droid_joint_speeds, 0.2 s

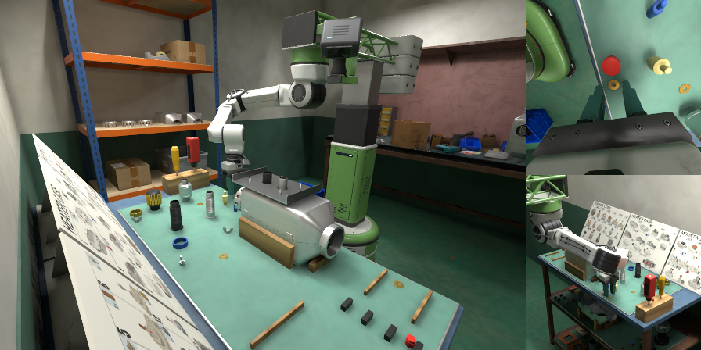R joints 87 86 -116 128 -110 72 -45, 585 -130 41, 1 0 -100, 100 -1 1, 34. Torso joints 377. Base. Camera 1144 631 407, -65 -70 -30, -74 68 2

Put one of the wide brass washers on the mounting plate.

[-0.02, -0.07, -0.08, -0.07, -0.09, -0.04, -0.01, 0.64, -0.001, 0.000, 0.000, 0.00]
